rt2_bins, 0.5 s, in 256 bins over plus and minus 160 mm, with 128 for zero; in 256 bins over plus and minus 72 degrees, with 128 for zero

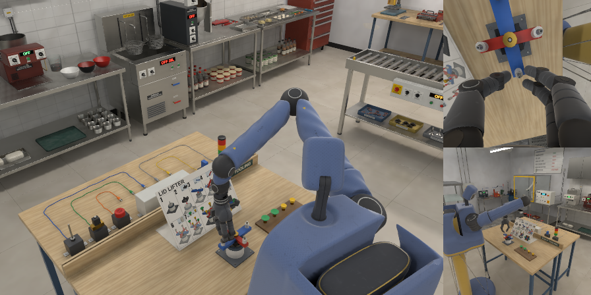R 521 35 163, -7 0 -100, -99 9 7, 24, tips 0 -23 177, 15 23 178, -15 22 178. Base. Camera -509 672 1372, 72 -44 -53, -53 -85 -1

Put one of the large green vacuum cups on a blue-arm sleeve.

0 143 46 134 131 115 131 159 128 122 128 128 133 128 128 133 128 128 128 128
